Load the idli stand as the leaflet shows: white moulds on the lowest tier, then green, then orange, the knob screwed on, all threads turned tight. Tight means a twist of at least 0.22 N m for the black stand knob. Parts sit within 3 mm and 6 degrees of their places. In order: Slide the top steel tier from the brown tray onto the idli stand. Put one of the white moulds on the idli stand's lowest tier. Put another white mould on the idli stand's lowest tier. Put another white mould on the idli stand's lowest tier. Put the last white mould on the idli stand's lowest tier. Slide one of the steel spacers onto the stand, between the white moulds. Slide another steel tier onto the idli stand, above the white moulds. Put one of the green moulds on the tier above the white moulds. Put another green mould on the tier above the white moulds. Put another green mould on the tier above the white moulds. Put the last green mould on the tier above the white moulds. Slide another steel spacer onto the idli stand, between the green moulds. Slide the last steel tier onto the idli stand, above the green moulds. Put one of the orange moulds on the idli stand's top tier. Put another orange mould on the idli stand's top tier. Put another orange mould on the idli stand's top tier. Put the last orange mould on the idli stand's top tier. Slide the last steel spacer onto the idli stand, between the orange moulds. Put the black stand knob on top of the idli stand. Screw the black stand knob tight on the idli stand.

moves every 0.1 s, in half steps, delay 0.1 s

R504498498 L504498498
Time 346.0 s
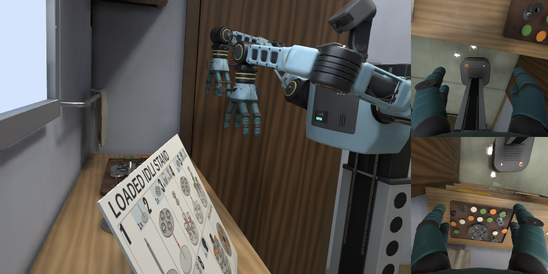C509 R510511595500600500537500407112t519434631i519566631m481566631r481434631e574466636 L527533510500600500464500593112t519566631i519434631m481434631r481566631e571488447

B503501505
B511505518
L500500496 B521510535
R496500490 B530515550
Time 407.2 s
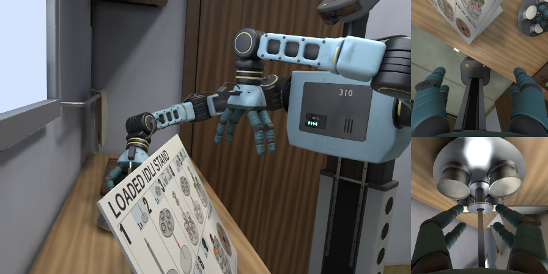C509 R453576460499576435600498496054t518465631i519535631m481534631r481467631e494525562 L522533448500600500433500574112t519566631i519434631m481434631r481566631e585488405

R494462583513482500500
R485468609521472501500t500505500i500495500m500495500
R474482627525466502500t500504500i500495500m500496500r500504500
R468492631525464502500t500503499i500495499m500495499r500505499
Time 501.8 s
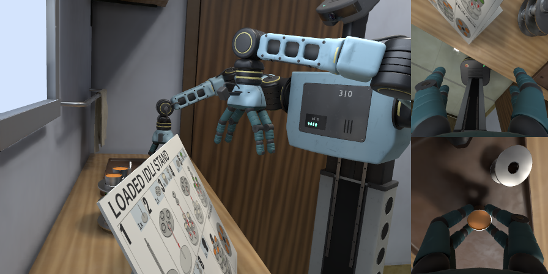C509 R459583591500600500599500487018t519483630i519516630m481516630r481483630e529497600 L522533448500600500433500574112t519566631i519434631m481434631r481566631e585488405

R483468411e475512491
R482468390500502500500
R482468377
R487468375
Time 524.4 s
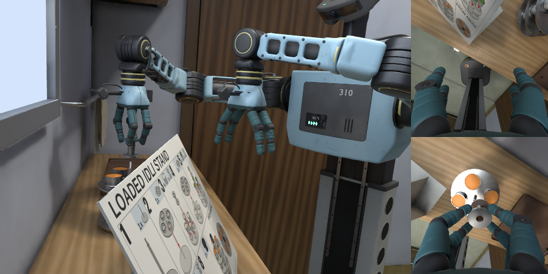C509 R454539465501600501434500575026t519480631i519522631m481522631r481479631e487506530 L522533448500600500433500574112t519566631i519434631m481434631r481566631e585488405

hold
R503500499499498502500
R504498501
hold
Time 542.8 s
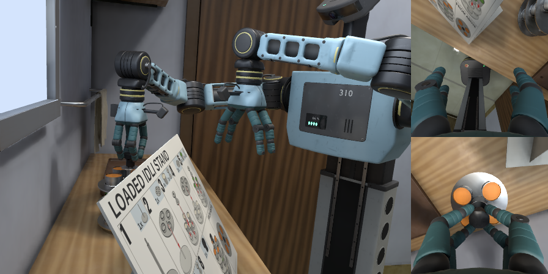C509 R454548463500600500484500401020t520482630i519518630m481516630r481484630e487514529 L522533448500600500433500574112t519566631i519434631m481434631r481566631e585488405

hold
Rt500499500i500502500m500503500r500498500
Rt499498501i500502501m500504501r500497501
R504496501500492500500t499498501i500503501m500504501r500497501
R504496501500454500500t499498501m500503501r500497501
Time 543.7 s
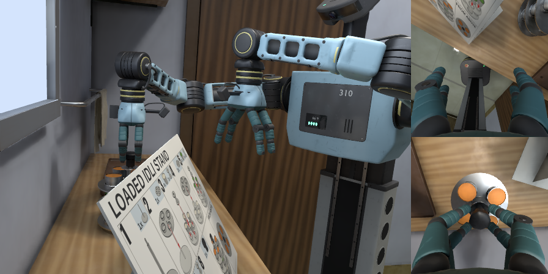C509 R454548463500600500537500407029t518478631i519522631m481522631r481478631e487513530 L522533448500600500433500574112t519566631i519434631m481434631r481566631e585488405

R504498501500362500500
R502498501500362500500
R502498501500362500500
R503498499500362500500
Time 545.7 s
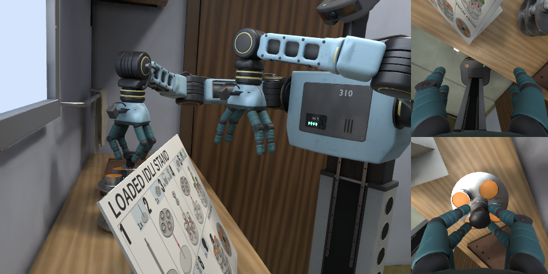C509 R454548463500600500403500525029t519477631i519523631m481523631r481478631e487508531 L522533448500600500433500574112t519566631i519434631m481434631r481566631e585488405

R502498501500364500500
R502498501500364500500
R504498501498370499500
R504498499500408500500
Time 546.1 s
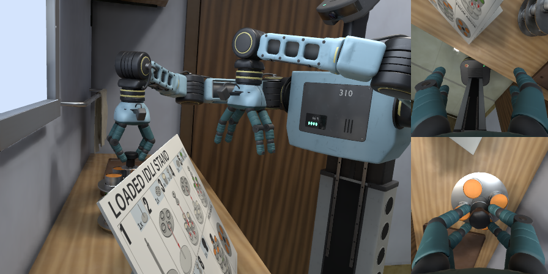C509 R454548463500600500416500445029t519477631i519523631m481523631r481478631e487507531 L522533448500600500433500574112t519566631i519434631m481434631r481566631e585488405

hold
R503498499500486500500
hold
hold
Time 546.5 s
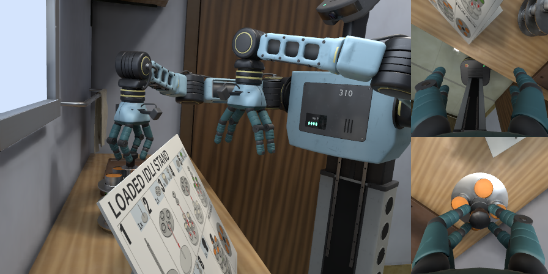C509 R454548463500600500445500417029t519477631i519523631m481523631r481478631e487507531 L522533448500600500433500574112t519566631i519434631m481434631r481566631e585488405

Rt500506500i500495500m500494500r500505500
Rt500510500m500490500r500509500
Rt500505500i500495500m500495500r500504500
Rt500505500i500495500m500495500r500504500
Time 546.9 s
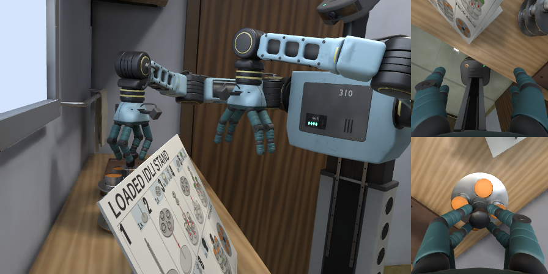C509 R454548463500600500445500417019t519484631i519519631m481517631r481483631e487507531 L522533448500600500433500574112t519566631i519434631m481434631r481566631e585488405

Rt500499500i500495500m500500499r500499500
Rt500503499i500497499m500495499r500504499
Rt500507497i500490496m500489496r500511496
Rt500510496i500488495m500486495r500514495
R504498501500508500500
R504498501500546500500i500488495m500487495
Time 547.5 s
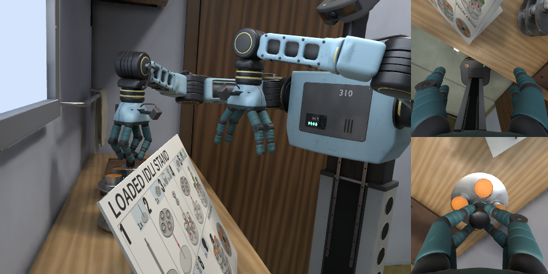C509 R454548463500600500445500417013t519486630i519515630m481514631r481486630e487507531 L522533448500600500433500574112t519566631i519434631m481434631r481566631e585488405

R504498499500590500500
R504498499500624500500r500512495
R504498499500634500500t500509496i500486494m500485493r500514494
R504498501500638500500t500510496i500484493m500483492r500516493
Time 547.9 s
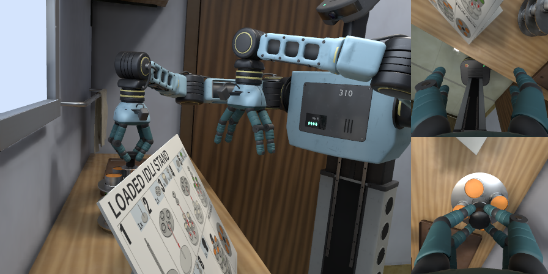C509 R454548463500600500410500457012t519486630i519515630m481514631r481486630e487508531 L522533448500600500433500574112t519566631i519434631m481434631r481566631e585488405

R504498501500638500500t500511496m500482492
R504496501502638501500i500484493r500516493
R504496501502636501500t499510496m500483493
R504496499500636500500
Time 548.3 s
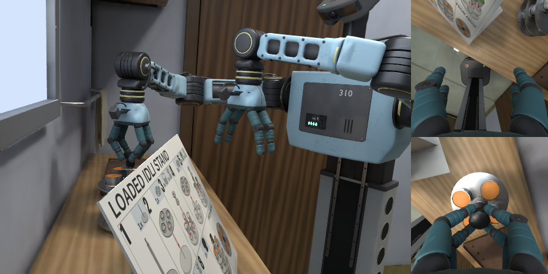C509 R454548463500600500408500538011t519487630i519514630m481513630r481486630e487508531 L522533448500600500433500574112t519566631i519434631m481434631r481566631e585488405

R504496501499638502500
R504496501499638502500
R504496501500638500500
R504496501500638500500
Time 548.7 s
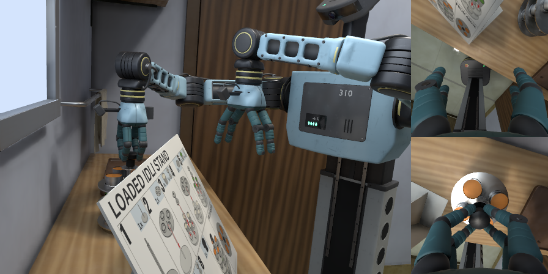C509 R454548463500600500466500594011t519487630i519514630m481513630r481486630e487509531 L522533448500600500433500574112t519566631i519434631m481434631r481566631e585488405

R504496501500638500500
R504496501502636501500
R504496501502636501500
R504496501500638500500
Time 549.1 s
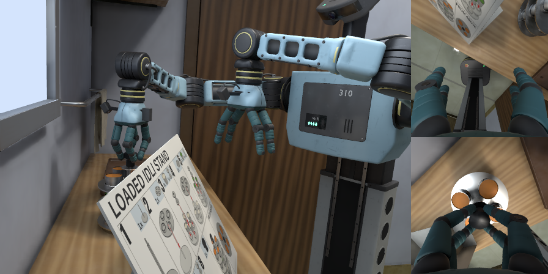C509 R454548463500600500547500588011t519487630i519514630m481513630r481486630e487510531 L522533448500600500433500574112t519566631i519434631m481434631r481566631e585488405

R504496501500638500500
R504496501500638500500
R504496501500638500500
R504496501500638500500
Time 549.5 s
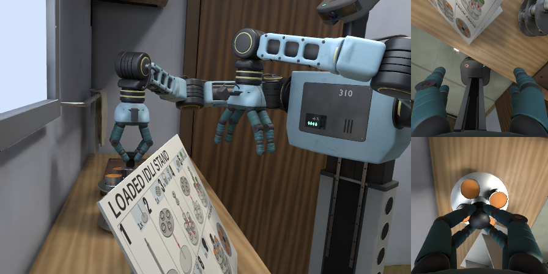C509 R454548463500600500597500524011t519487630i519514630m481514630r481486630e487511531 L522533448500600500433500574112t519566631i519434631m481434631r481566631e585488405

R504496501500636500500
R504496501500636500500
R504496501500636500500
R504496501500638500500
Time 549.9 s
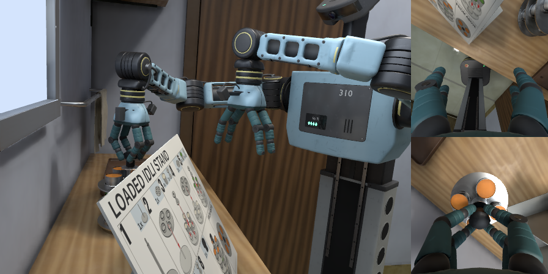C509 R454548463500600500583500444011t519487630i519514630m481514630r481487630e487512530 L522533448500600500433500574112t519566631i519434631m481434631r481566631e585488405

R504496501501638498500
R504496501501638498500e501500492
R504496501500630500500
R504496499500590500500
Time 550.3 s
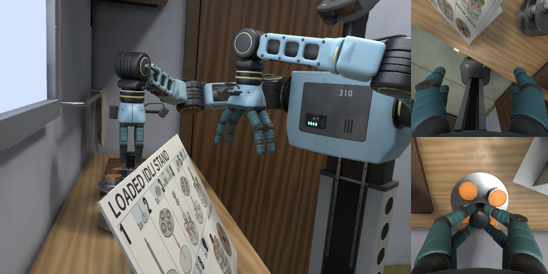C509 R454548463500600500514500401011t519487630i519514630m481514630r481487630e487513530 L522533448500600500433500574112t519566631i519434631m481434631r481566631e585488405

R504496501500546500500
R504496501500514500500
hold
hold
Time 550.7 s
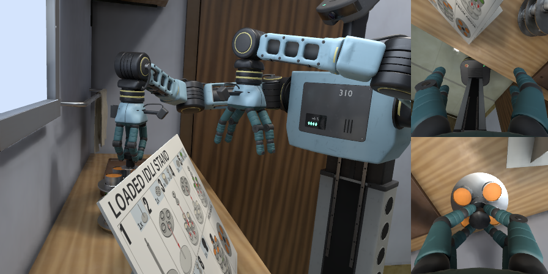C509 R454548463500600500485500401013t519486630i519515630m481514631r481486630e487513530 L522533448500600500433500574112t519566631i519434631m481434631r481566631e585488405

Rt499507497i501488495m501487494r501512495
Rt500502499i500496498m500495498r500504498
Rt500499500i500501500m500501500r500499500
Rt500497500i500503500m500503500r500497500
R504496499t500495500i500504500m500505500r500495500
Rt499492500i500507500m500508500r500492500
Rt499492501i500508501m500508501r500492501
Rt500496501i500504501m500505500r500495501
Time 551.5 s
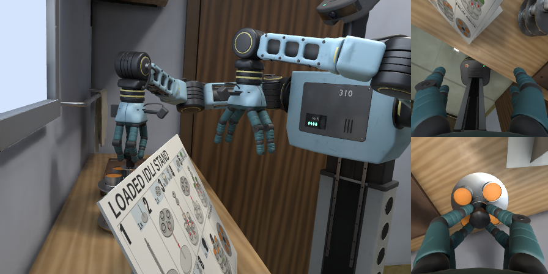C509 R454548463500600500485500401023t519481630i519520630m481519631r481481630e487513530 L522533448500600500433500574112t519566631i519434631m481434631r481566631e585488405

Rm500501500r500498500
Ri500499500
R504500501500492500500
R504500501500454500500
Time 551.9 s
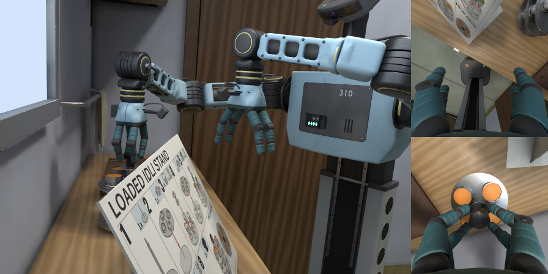C509 R454548463500600500485500401031t519477631i519524631m481523631r481477631e487513529 L522533448500600500433500574112t519566631i519434631m481434631r481566631e585488405

R504500501500410500500r500500501
R502498501500378500500
R503498499500366500500
R504498499500362500500
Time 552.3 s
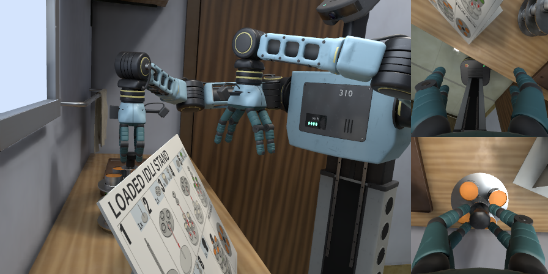C509 R454548463500600500537500407030t519477631i519523631m481523631r481476631e487513530 L522533448500600500433500574112t519566631i519434631m481434631r481566631e585488405

R504498499499362502500
R504498501499362502500
R504498501500364500500
R504498499500364500500
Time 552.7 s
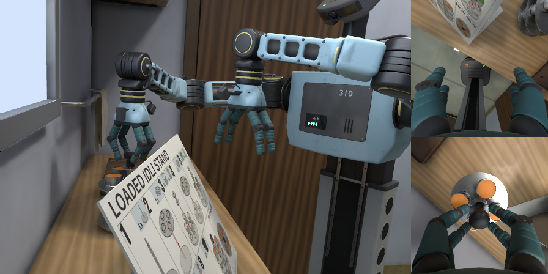C509 R454548463500600500597500476030t519477631i519523631m481523631r481477631e487511530 L522533448500600500433500574112t519566631i519434631m481434631r481566631e585488405

R503498499500362500500
R503498499500362500500
R502498501500362500500
R504498501500364500500
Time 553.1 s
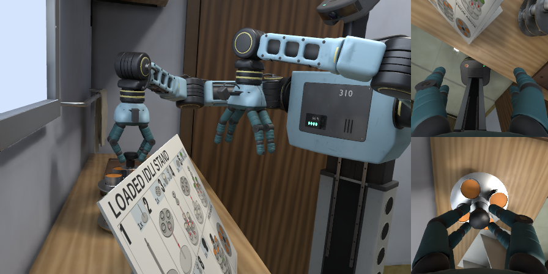C509 R454548463500600500588500547030t519477631i519523631m481523631r481477631e487510530 L522533448500600500433500574112t519566631i519434631m481434631r481566631e585488405

R504498501499364502500
R504498501499362502500
R504498501500362500500
R502498501500362500500
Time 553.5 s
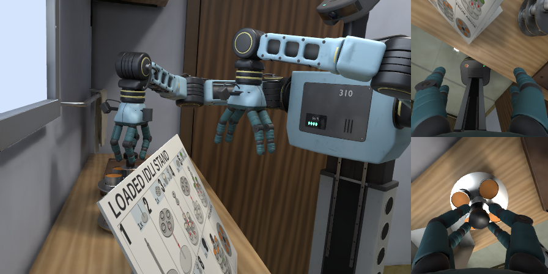C509 R454548463500600500524500597030t519477631i519523631m481523631r481477631e487509531 L522533448500600500433500574112t519566631i519434631m481434631r481566631e585488405

R503498499500364500500
R503498499498364499500
R504498499498364499500
R504498501500362500500
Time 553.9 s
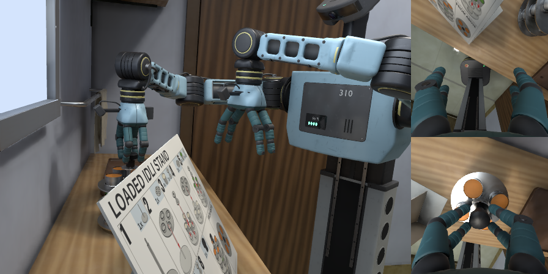C509 R454548463500600500445500583030t519477631i519523631m481523631r481477631e487509531 L522533448500600500433500574112t519566631i519434631m481434631r481566631e585488405

R504498501500362500500
R504498501500362500500
R502498501500364500500
R502498501500364500500
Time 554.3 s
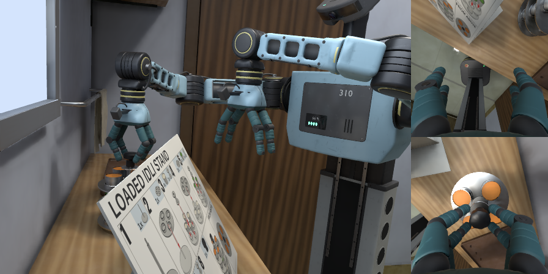C509 R454548463500600500401500514030t519477631i519523631m481523631r481477631e487508531 L522533448500600500433500574112t519566631i519434631m481434631r481566631e585488405

R503498499500362500500
R504498499500362500500
R504498499500370500500
R504498501500410500500
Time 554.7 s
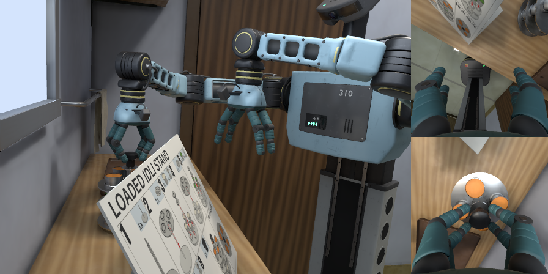C509 R454548463500600500423500436030t519477631i519523631m481523631r481477631e487507531 L522533448500600500433500574112t519566631i519434631m481434631r481566631e585488405

R502498501500454500500
hold
hold
R504498499
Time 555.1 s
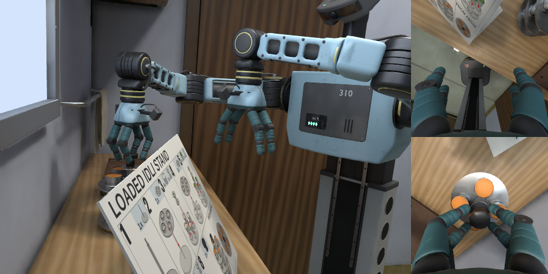C509 R454548463500600500445500416030t519477631i519523631m481523631r481477631e487507531 L522533448500600500433500574112t519566631i519434631m481434631r481566631e585488405

Rt500506500i500494500m500494500r500506500
Rt500510500i500490500m500490500
Rt500505500i500495500m500495500r500506500
Rt500505500i500495500m500495500r500506500
Rt500502499i500496499m500496499r500505499
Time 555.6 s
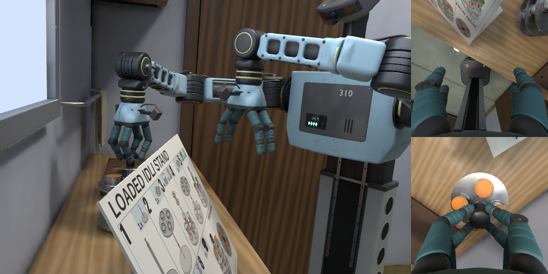C509 R454548463500600500445500416015t519485631i519517631m481517631r481484632e487507531 L522533448500600500433500574112t519566631i519434631m481434631r481566631e585488405

Rt500507497i500488496m500489496r500511496
R504498501500508500500t500511495i500482492m500482492r500517492
R504498501500546500500i500481492m500482492r500518492
R504498501500590500500t499510496m500482492r500517492
R504496501500622500500t499510496i500482492r500517492
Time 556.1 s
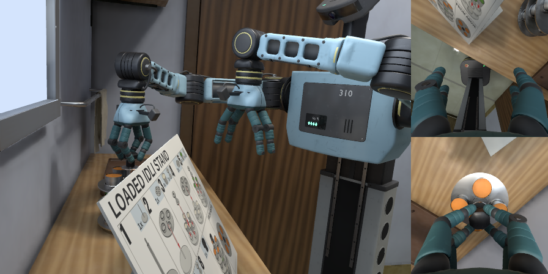C509 R454549463500600500433500425011t519487630i519514631m481514630r481486630e487507531 L522533448500600500433500574112t519566631i519434631m481434631r481566631e585488405

R504496501500634500500
R504496501500638500500
R504496501500638500500m500482492
R504496501500638500500
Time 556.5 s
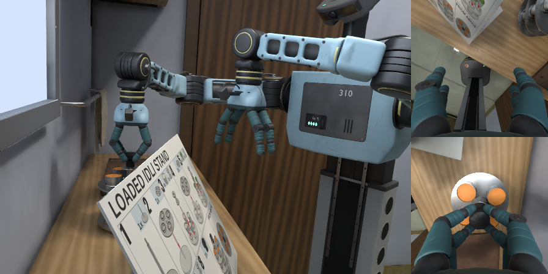C509 R454549463500600500400500496010t519487630i519514630m481514630r481486630e487508531 L522533448500600500433500574112t519566631i519434631m481434631r481566631e585488405

R504496501500638500500
R504496501502638501500
R504496501502638501500
R504496501502636501500
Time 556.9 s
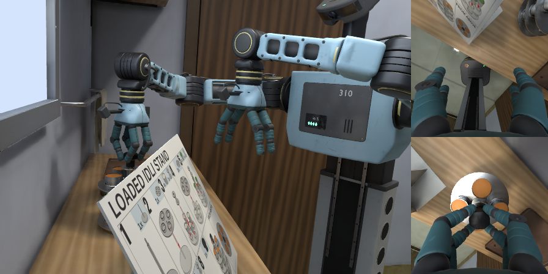C509 R454549463500600500439500579010t519487630i519514630m481514630r481486630e487509531 L522533448500600500433500574112t519566631i519434631m481434631r481566631e585488405

R504496501499636502500
R504496501499638502500
R504496501500638500500
R504496501500638500500
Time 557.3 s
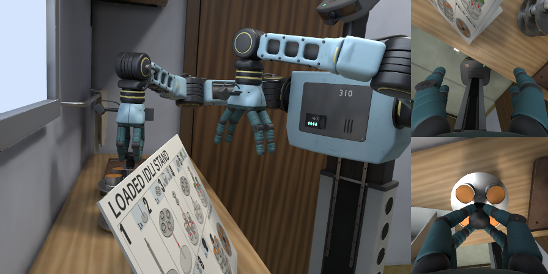C509 R454549463500600500517500599010t519487630i519514630m481514630r481486630e487510531 L522533448500600500433500574112t519566631i519434631m481434631r481566631e585488405

R504496499500638500500
R504496499500638500500
R504496499500636500500
R504496501500636500500
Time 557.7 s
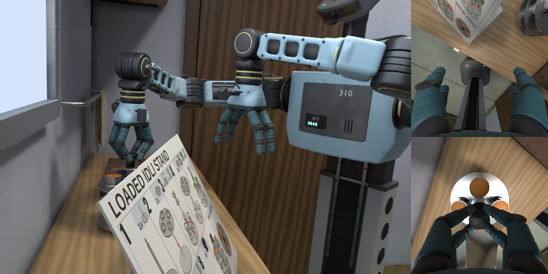C509 R454549463500600500579501562010t519487630i519514630m481514630r481486630e487510531 L522533448500600500433500574112t519566631i519434631m481434631r481566631e585488405

R504496501500638500500
R504496501501638498500
R504496499501638498500
R504496499500638500500
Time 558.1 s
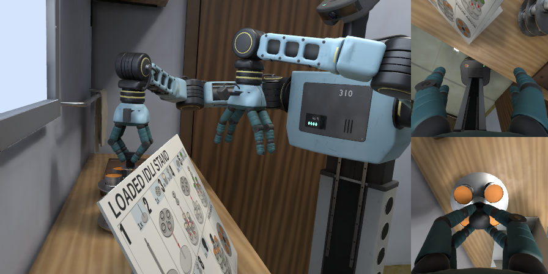C509 R454549463500600500599500483010t519487630i519514630m481514630r481486630e487511531 L522533448500600500433500574112t519566631i519434631m481434631r481566631e585488405

R504496499500638500500
R504494501500636500500
R504494501500636500500
R504496501500638500500
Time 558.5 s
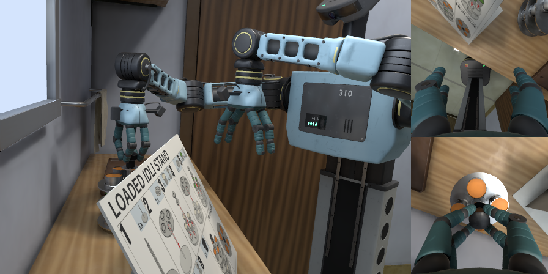C509 R454549463500600500545500411010t519487630i519514630m481514630r481486630e487513530 L522533448500600500433500574112t519566631i519434631m481434631r481566631e585488405

R504496501500630500500
R504494501500592500500
hold
hold
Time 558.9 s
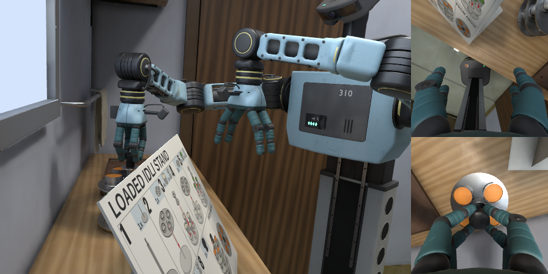C509 R454549463500600500486500401010t519487630i519514630m481514630r481486630e487514530 L522533448500600500433500574112t519566631i519434631m481434631r481566631e585488405

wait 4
R506492502
hold
hold
hold
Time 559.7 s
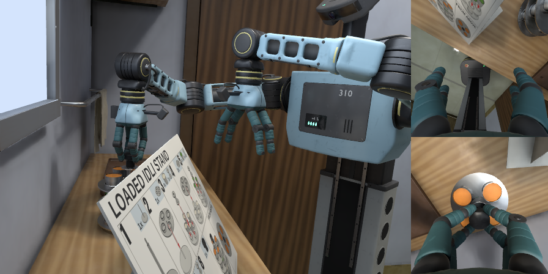C509 R454549463500600500485500401010t519487630i519514630m481514630r481486630e487514530 L522533448500600500433500574112t519566631i519434631m481434631r481566631e585488405

Rt500508497i500485493m500486494r500514494
Rt500503499i500494498m500494498r500505498
Rt500499500i500501500m500501500r500499500
R506492502t500497500i500503500m500503500r500497500
Rt500495500i500504500m500504500r500496500
Rt499492501i500507500m500506500r500493500
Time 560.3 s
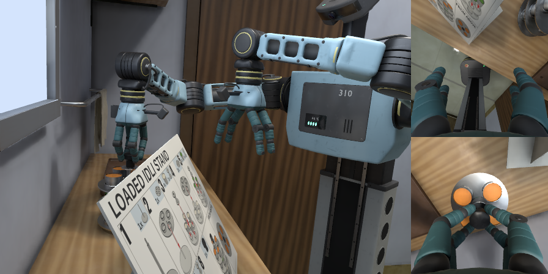C509 R454548463500600500485500401015t519486630i519516631m481517631r481484631e487514530 L522533448500600500433500574112t519566631i519434631m481434631r481566631e585488405

Ri500507500m500506500
Ri500504500m500506500
Rt500498500m500502500
hold
